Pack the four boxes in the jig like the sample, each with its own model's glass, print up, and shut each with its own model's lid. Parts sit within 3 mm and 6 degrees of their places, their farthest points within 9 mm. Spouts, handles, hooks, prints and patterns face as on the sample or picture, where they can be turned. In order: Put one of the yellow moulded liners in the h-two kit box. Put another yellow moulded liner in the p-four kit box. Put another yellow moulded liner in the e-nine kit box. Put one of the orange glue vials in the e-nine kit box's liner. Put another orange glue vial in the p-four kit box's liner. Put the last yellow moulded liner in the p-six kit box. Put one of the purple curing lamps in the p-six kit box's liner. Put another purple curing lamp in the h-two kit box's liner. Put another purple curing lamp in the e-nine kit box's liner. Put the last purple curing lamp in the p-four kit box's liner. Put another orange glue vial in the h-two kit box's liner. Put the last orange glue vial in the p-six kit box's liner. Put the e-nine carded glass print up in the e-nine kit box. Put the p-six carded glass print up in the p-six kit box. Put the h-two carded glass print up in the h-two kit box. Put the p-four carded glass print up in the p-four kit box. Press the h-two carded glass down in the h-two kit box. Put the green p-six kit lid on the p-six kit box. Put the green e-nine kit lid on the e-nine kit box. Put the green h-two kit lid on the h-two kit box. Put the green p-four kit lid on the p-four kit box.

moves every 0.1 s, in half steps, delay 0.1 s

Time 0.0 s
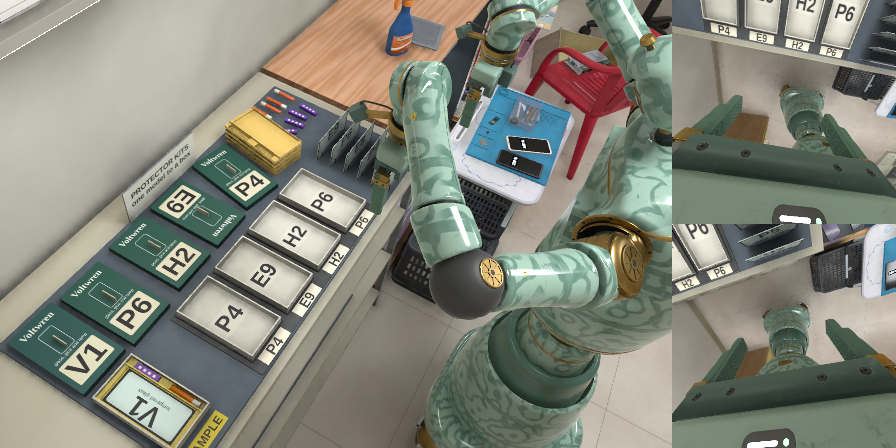C552 R595694484500600501554499584110e649641532 L545685416501600500554499584110e558651347

hold
B501501500
B503504500
R500500500 L500500500 B505508501
R498500499 B508512501
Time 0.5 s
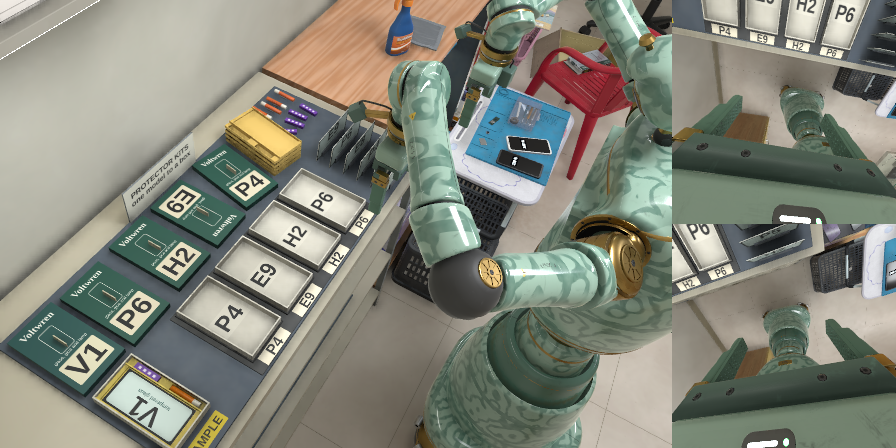C552 R594694484500600500554500584110e648641532 L544685415500600500554500584110e557651347

B511515501
B513519501
B515523502
B518526502
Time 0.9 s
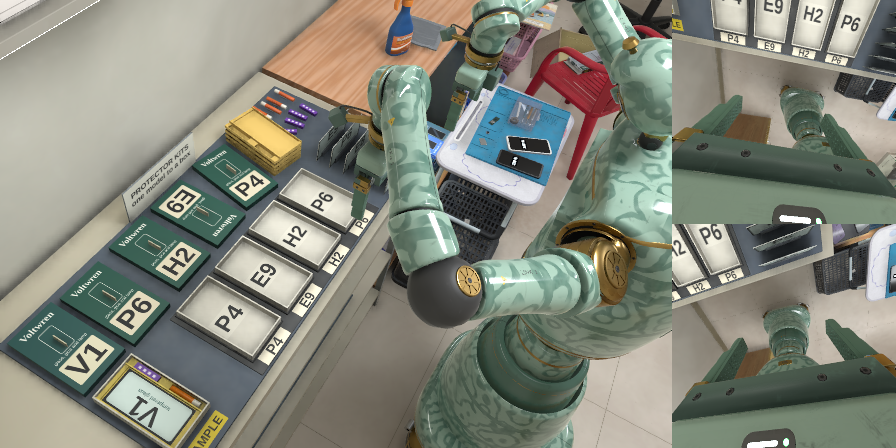C552 R585694480500600500554500584110e640641529 L536685412501600500554500584110e550651344

B520528502
B521531502
B522533503
B524535503
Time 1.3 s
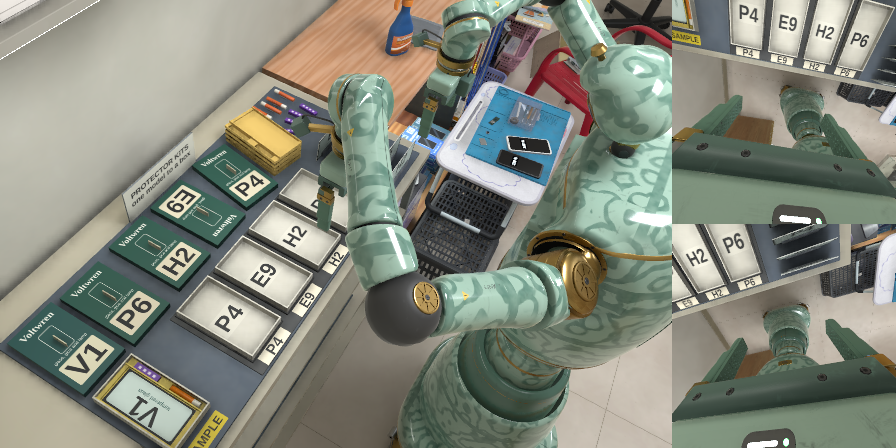C552 R570694473500600500553499585110e626641522 L521685404501600500553500585110e536651337

B525536503
B525537503
B526538503
B526538503
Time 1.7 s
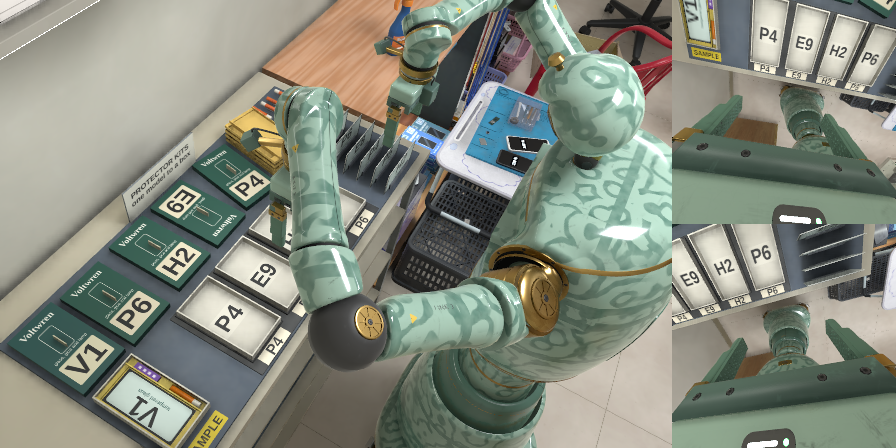C552 R552694465500600500553499585110e607641514 L503685395501600500552499585110e519651328

B526537503
B525537503
B525536502
B524535502
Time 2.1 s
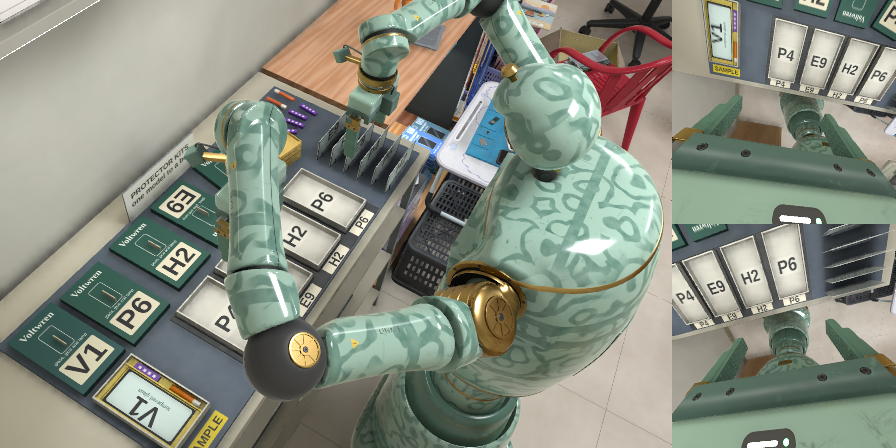C552 R533694456500600500552499585110e587641506 L485685386501600500552499586110e502651319

B523533503
B521531503
B519528502
B517525501
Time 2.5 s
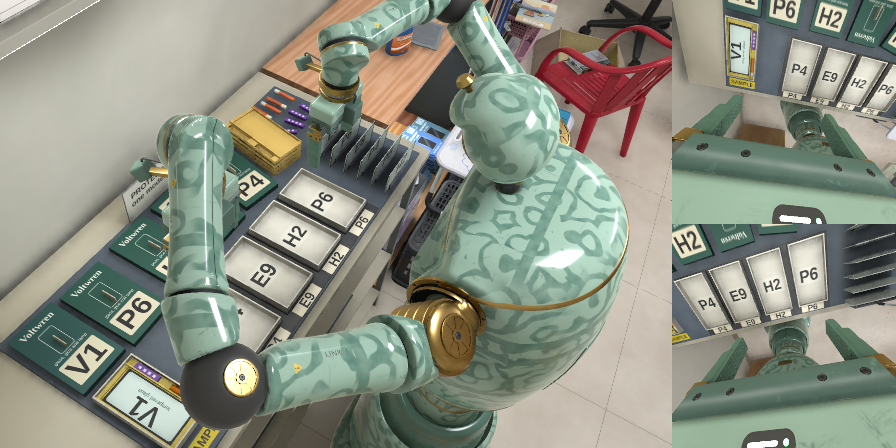C552 R516694448500600501551499586110e570641498 L469685378501600500551499586110e486651311

B515522501
B513518502
B510515502
B508511501
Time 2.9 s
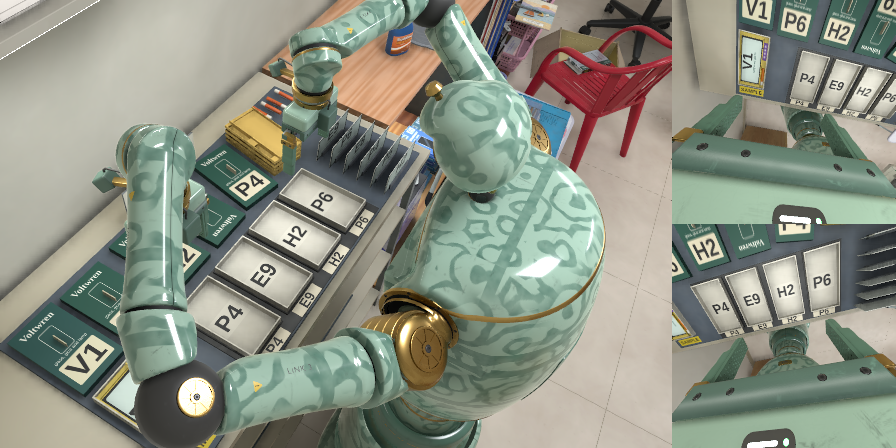C552 R506694443501600501551499586110e559641493 L459685372501600500551499586110e475651305

B505507500
B503504500
hold
hold
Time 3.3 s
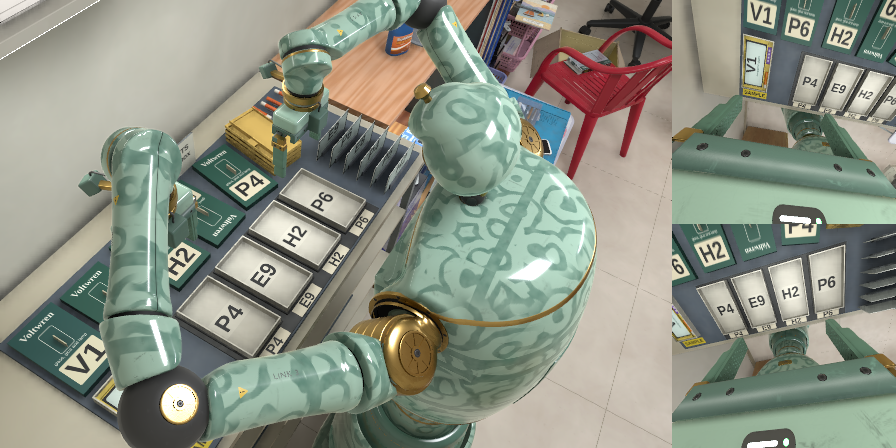C552 R503694441500600501551499586110e555641491 L456685371501600500551499586110e472651303

hold
R500504500 L500504500
R500516500e495516503 L500516500e500508500
R500528500e492532506 L499528502e500518500
R499540502498500499500e489544509 L499540502e497530500
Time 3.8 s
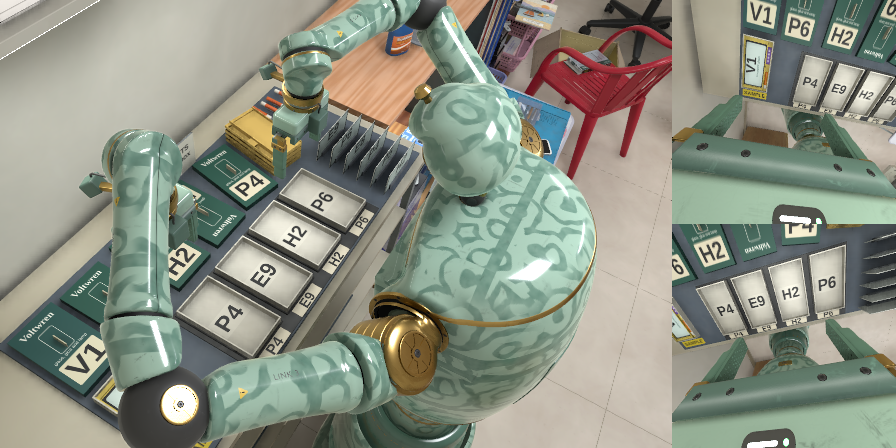C552 R503695441500600501551499586110e554642492 L456687371501600500550499586110e471652303

R499548502e488548511 L499548502498500499500e497536497
R500554500e484552513 L500556500e495536496
R500544500e487544510 L501542498e498530496
R501538498e488540508 L501536498e501526496
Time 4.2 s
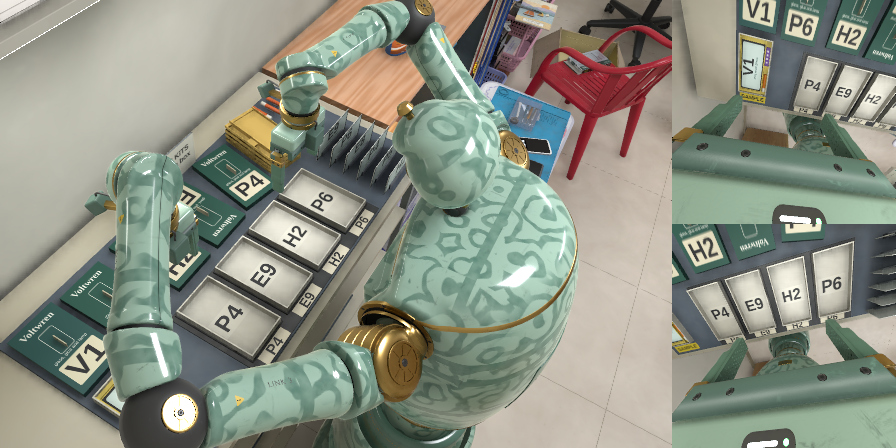C552 R502706442501600500551500586110e551653494 L455698371501600499551500586110e471659303

R503540500e487544510 L502540501e501526498
R502540501e487546510 L502542501e503524497
R500542500e485546511 L500542500e505520497
R501538498e487542510 L501536498e507518498
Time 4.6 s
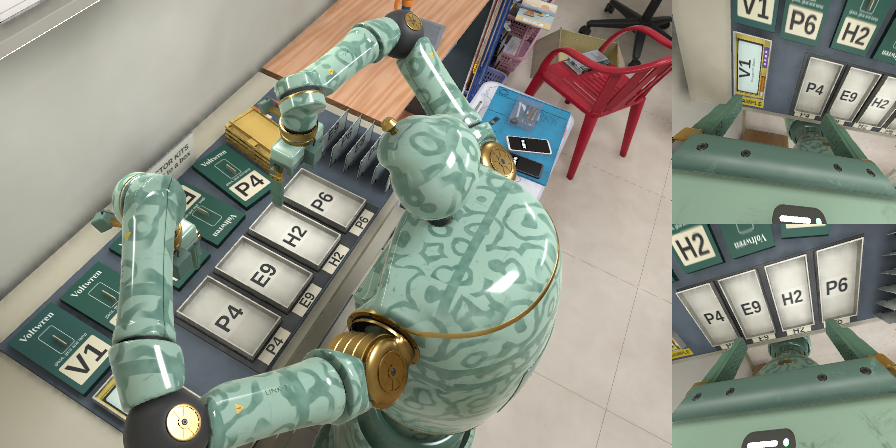C552 R502715442501600500551500586110e549663497 L455707371501600500550500586110e471665302

R501538498e487542510 L501536498e510514498
R503540500e485544511 L501540498e510514498
R503536500e487540510 L500538500e504522498
R501534498e487540510 L496544502500500497500e492536504
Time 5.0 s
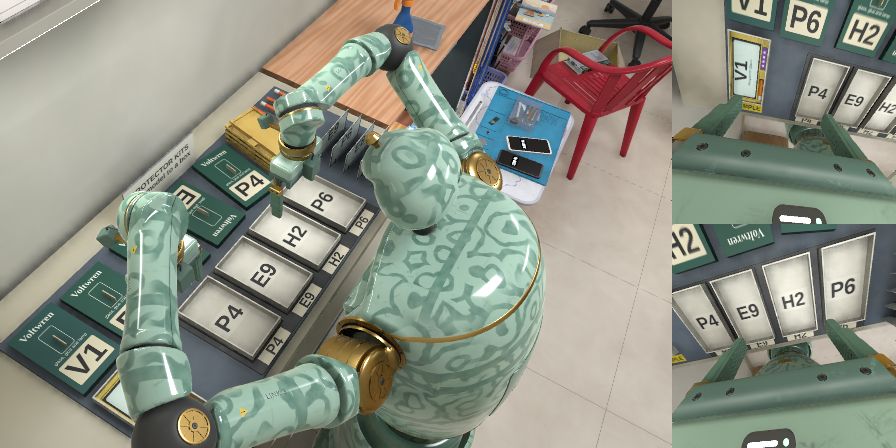C552 R503725442501600500551499586110e546672499 L455716371501600500550500586110e473669301

R501534498e485540508 L490552505498500496500e482544509
R503530500e488536508 L489546507498500496500e483542511
R504516498e490528505 L493528505e488534508
R504504498502500501500
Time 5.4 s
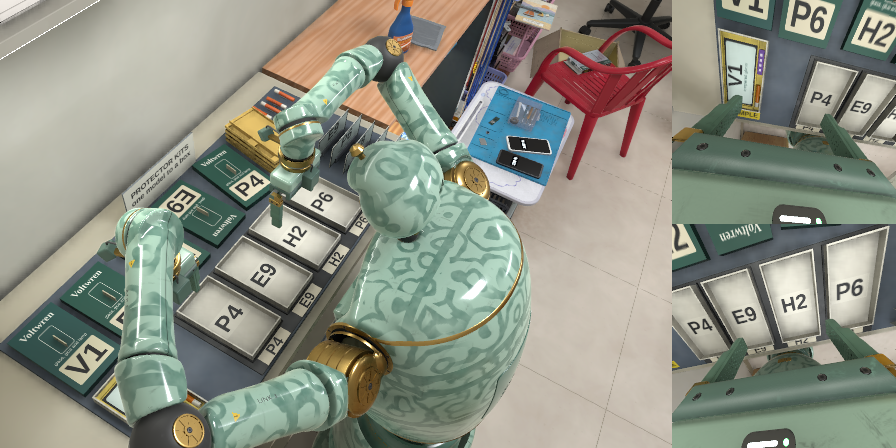C552 R503732442501600500551499586110e543681501 L453726372503600499550499586110e470677303

hold
hold
hold
R500502500 L500502500498500499500
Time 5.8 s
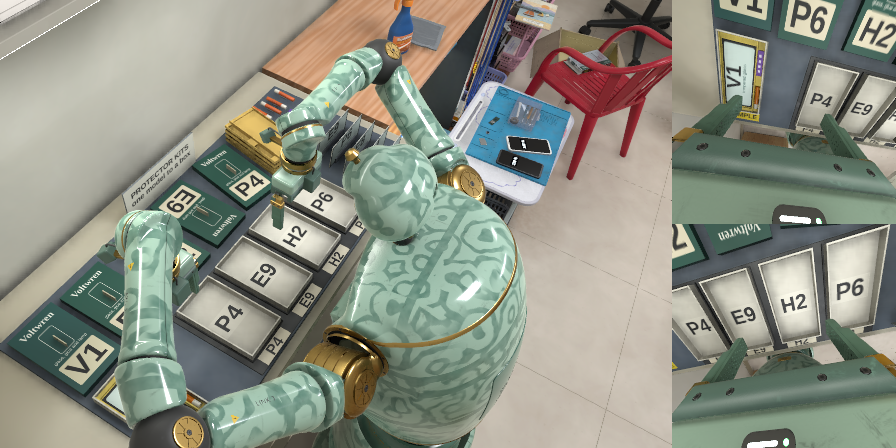C552 R503732441500600501551499586110e543682501 L453727372503600499550499586110e469679303

R499500504500500500460
R493504520500502500460
R484510541500504500460
R474516565500506500460
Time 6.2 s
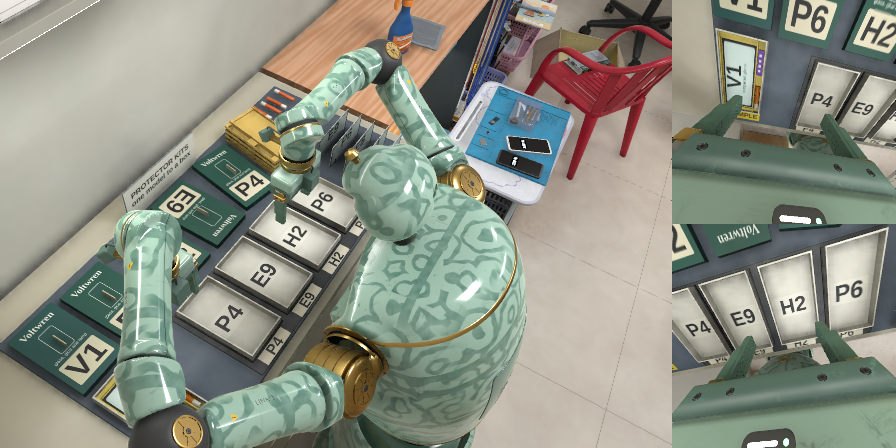C552 R502733443500600501551499586070e543683502 L453727372504600498550499586110e469679303

R467520579500506500461
R465520588500508500500 L500500500
R464520590500508500500
R464522590500508500500
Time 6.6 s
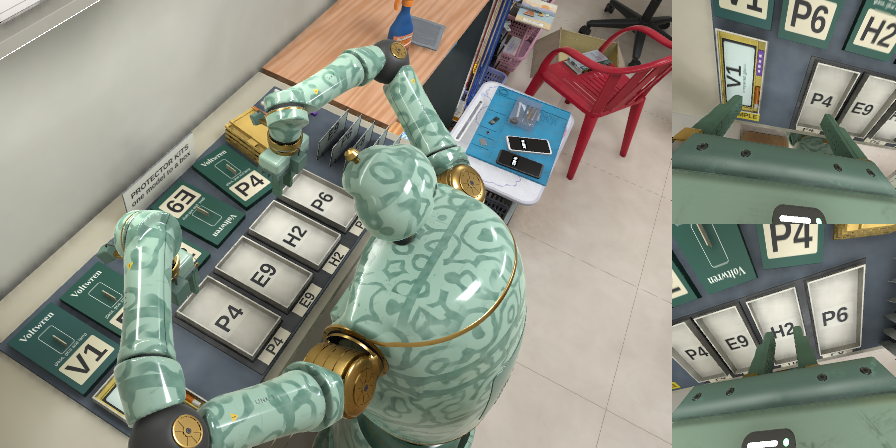C552 R496737460501600500556500583026e549686508 L453728372504600498550499586110e469679303

R462522591502508501500
R462520591502508501500
R462520588502508501500
R465520585502508501500
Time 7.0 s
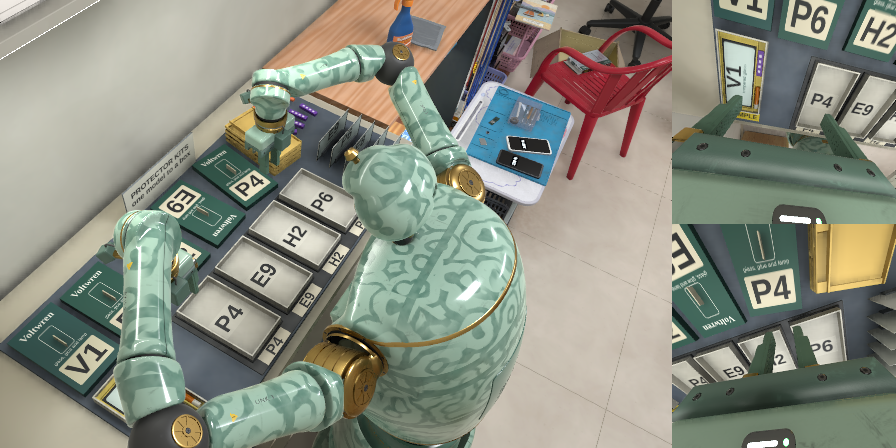C552 R487742479501600499560500580026e552690512 L453728372504600498550499586110e469679303

R468520578502506501500
R476514563502506501500
R480510549
R486508532502502501500
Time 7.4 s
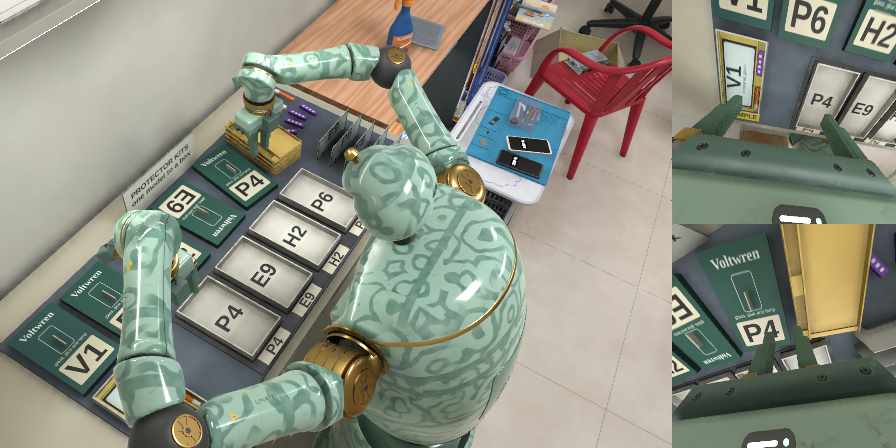C552 R481746496501600499564500576026e551693512 L453728372504600498550500586110e469679303

R492504519
R496500507
hold
R501498498500502500500
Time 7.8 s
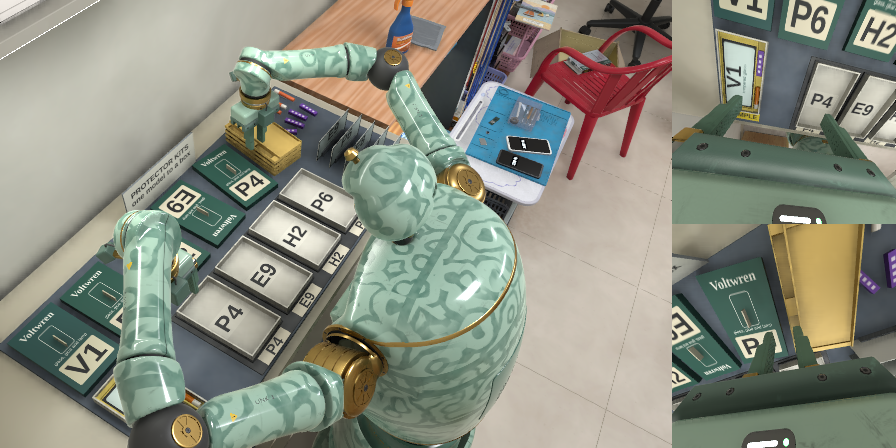C552 R478747501500600500565500576026e550694512 L453728372504600498550500586110e469679303

hold
hold
hold
R500500500
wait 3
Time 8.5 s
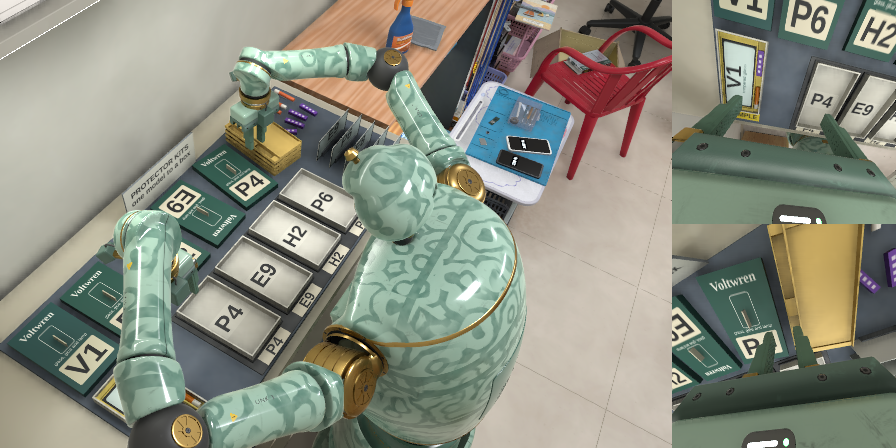C552 R478747501500600500566500575026e550694512 L453728372504600498550500586110e469679303

hold
R501498498
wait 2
R514488509
R521482518
R524488521500498500500 L503498500
R521498518
